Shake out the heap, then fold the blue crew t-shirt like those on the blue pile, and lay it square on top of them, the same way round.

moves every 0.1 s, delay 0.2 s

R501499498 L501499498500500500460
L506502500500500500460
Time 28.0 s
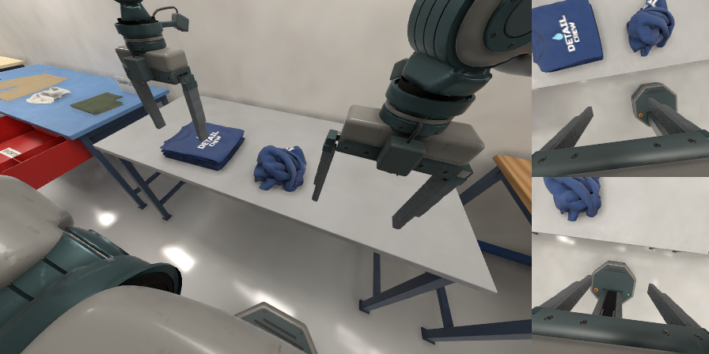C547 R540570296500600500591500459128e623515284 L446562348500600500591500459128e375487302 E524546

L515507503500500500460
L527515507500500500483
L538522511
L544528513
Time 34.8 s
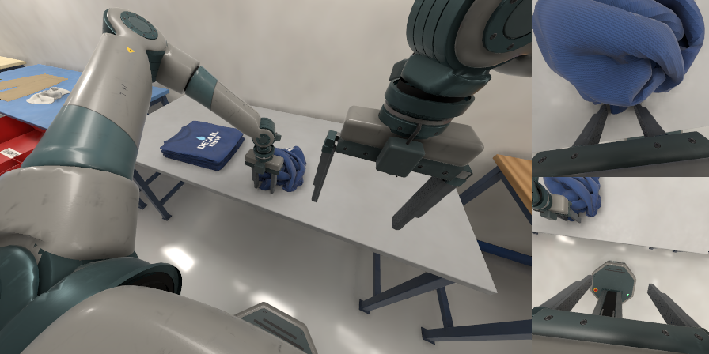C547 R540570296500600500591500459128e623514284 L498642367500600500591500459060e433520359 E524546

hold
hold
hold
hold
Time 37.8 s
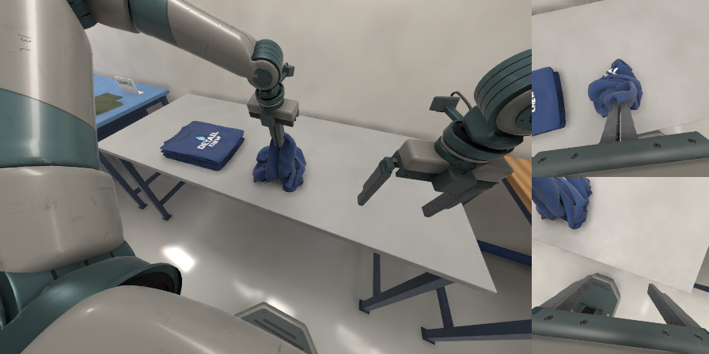C547 R575587309502599516598501481128e648539263 L514585376521592533587498451004e420494344 E524546

R526514510510493499500 L531437512514509490500e493499497
R524514510510493499500 L531437512515510490500e494500498
R523514511510493499500 L531437512515510490500e497496496
R522515511510493498500 L531436511515510490500e499493494
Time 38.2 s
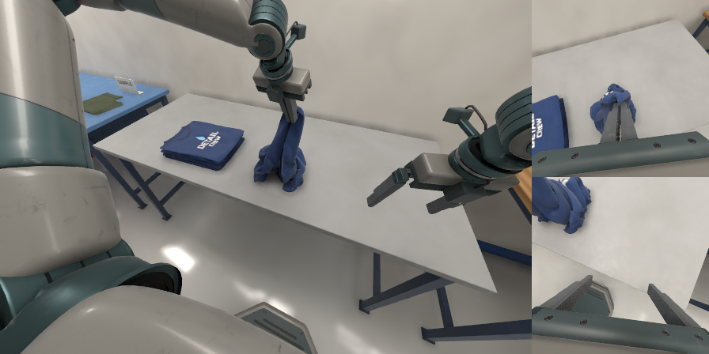C547 R584592313502596527599501489128e654545253 L523565380534583544582497442004e418491341 E524546

R522515511510493498500 L530435510514509490500e500492494
R521515511510493499500 L529434509514509489500
R520515511511492499500 L527434508514509489500
R519515512512492500500 L525433507513508489500
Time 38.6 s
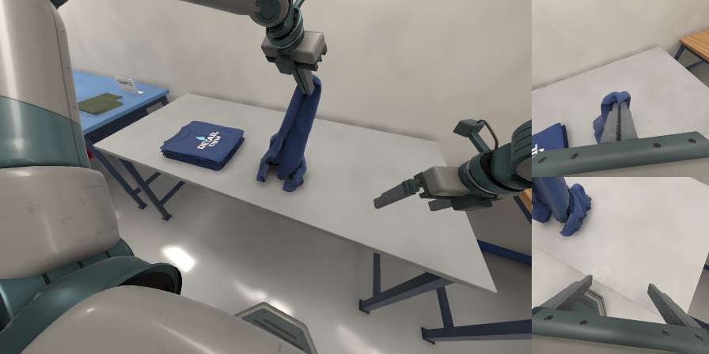C547 R591597317501593537600501497128e658551244 L533545384547571552575499434004e417488339 E524546

R518515512513492501500 L523433506512507489500e501494495
R518515513514492502500 L522431505511506489500e502495496
R517516513515492502500 L521432505510506489500
R516516513515492502500 L520431505510506489500
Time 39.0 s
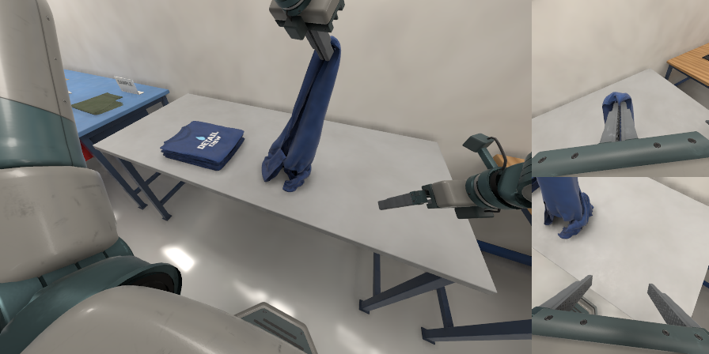C547 R597602321496587549600501506128e661558232 L541524387559558556569500428004e417485337 E524546

R515516513515492502500 L519431504509506489500
R515515512514492502500 L518430503510506488500e506495498
R514516512514492502500 L518430502510506488500e507496500
R514516512514492502500 L517430502510506488500e508497501
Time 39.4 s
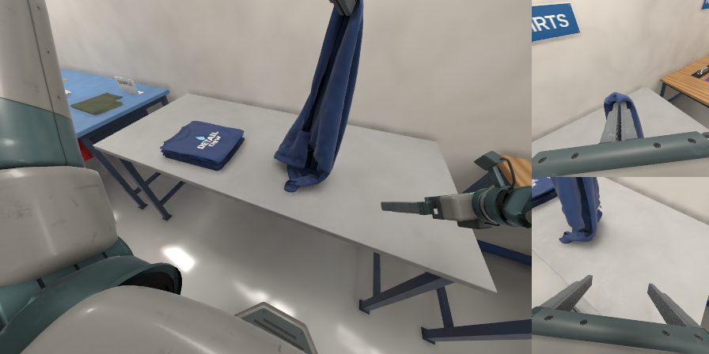C547 R602608326489578561599502516128e662564219 L548502388568545557565499424004e418483335 E524546

R512516512514493501500 L515432502509506489500e510496500
R510513510512494501500 L512442501508505490500e509497500
R507509507510495501500 L508455500506503492500e508498500
R504504504 L504472500504502495500
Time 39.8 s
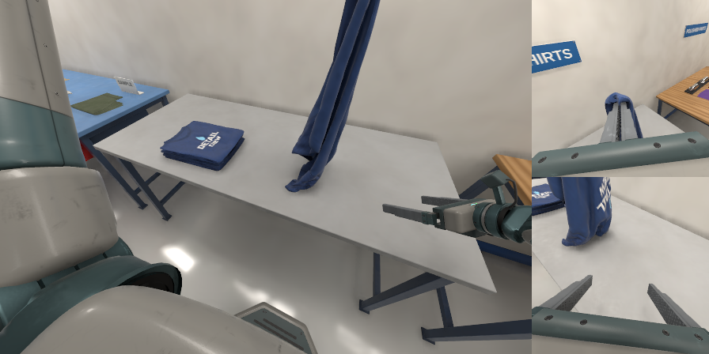C547 R606614330482568571597501524128e662568210 L553481389576531556560500420004e421481334 E524546

L501485500
hold
hold
hold
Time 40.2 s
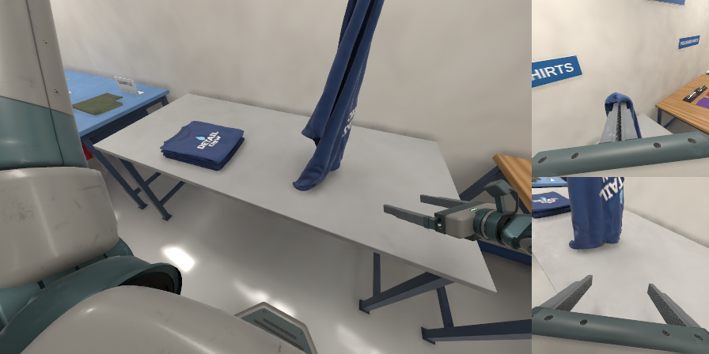C547 R607615331479564574596500527128e662568207 L555474389578526556558500419004e422481334 E524546

hold
hold
R498499499 L497499499
R497499499 L496499499
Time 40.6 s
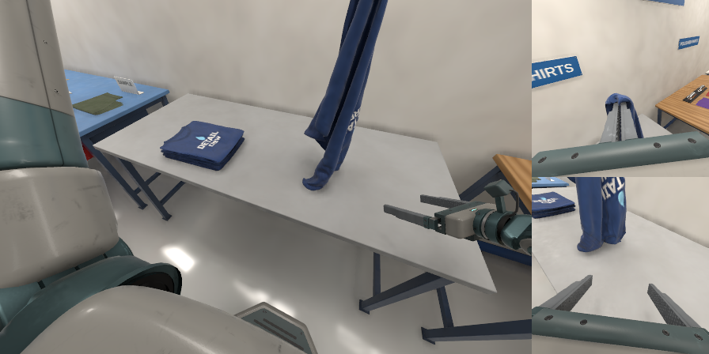C547 R608615331479564574596500527128e662568207 L555474389578526556558500419004e422481334 E524546

hold
hold
hold
hold
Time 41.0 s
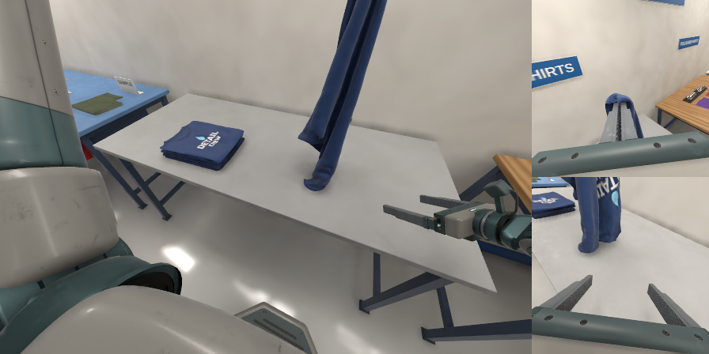C547 R607615331479564574596500527128e662568207 L554474390578526556558500419004e422481334 E524546

hold
R499496500e501496501 L499497499
R499493500e500492502 L499493499e501495502
R499487499e500487502 L498487499e501490502
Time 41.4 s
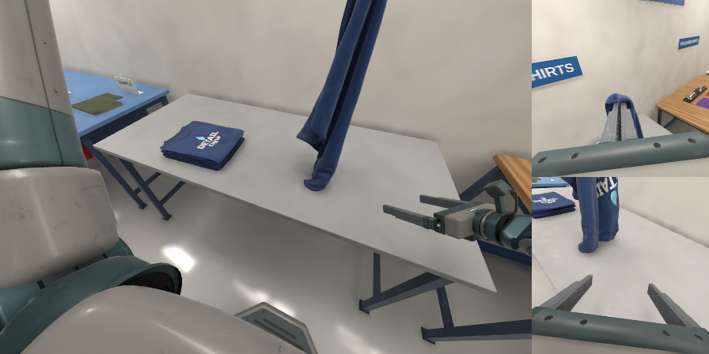C547 R607615331479564574596500527128e662568207 L554474390578526556558500419004e422481334 E524546

R499482499e500483502 L498482498e501484502
R499476499e500478502 L498476498e501479502
R499471499e500473502 L498471498e501475501
R498467499e500471502 L498466499e503472501
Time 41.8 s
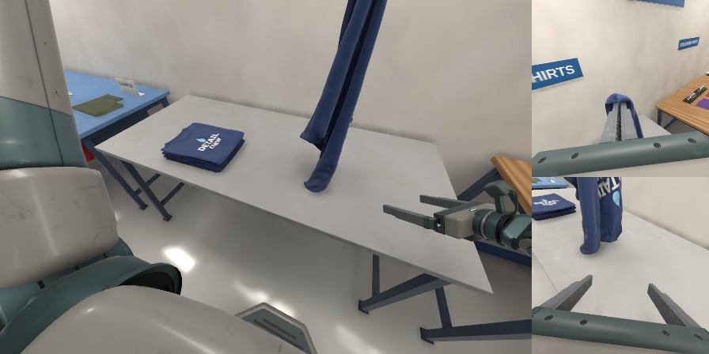C547 R607615331479564574596500527128e662568207 L554474389578526556558500419004e422481334 E524546

R498465499e500470502 L498465499e503471500
R499467500e500471502 L499467499e502472501
R499468500e500471502 L499468499e502472501
R499470500e500472502 L499470499e502473502
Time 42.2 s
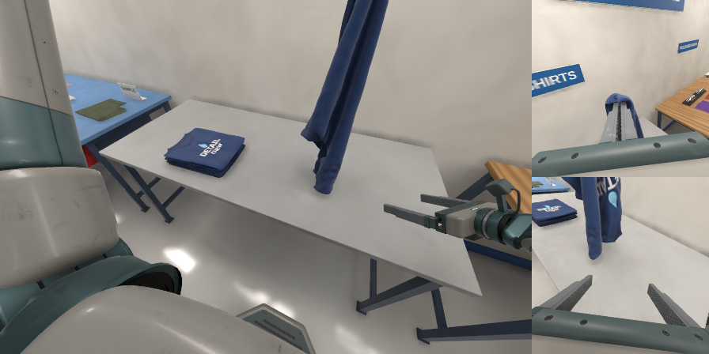C547 R607613331479564574596500527128e662567207 L554472389579526556558500419004e422480334 E524546

R499471499e500473502 L498471499e501473502
R499471499e500473502 L498471499e501473502
R499470499e500472501 L498470499e501473502
R498469499e500471502 L498469499e501472501
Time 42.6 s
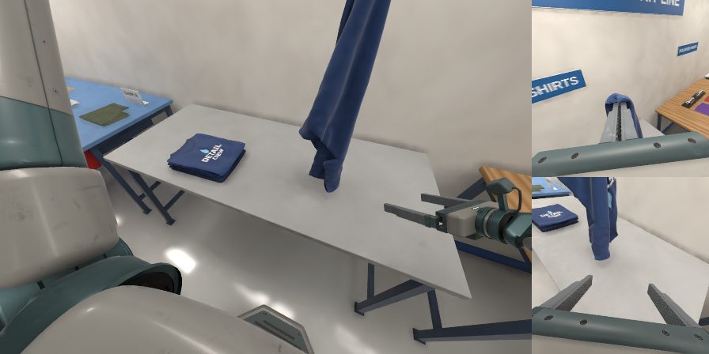C547 R607613331479564574596500527128e662567207 L555472389578526556558500419004e422480334 E524546

R498470499e500471502 L498470499e501473502
R498470499e500472502 L498470499e501473502
R499471500e500472502 L498471499e501473502
R499470500e500472502 L498470499e501473502
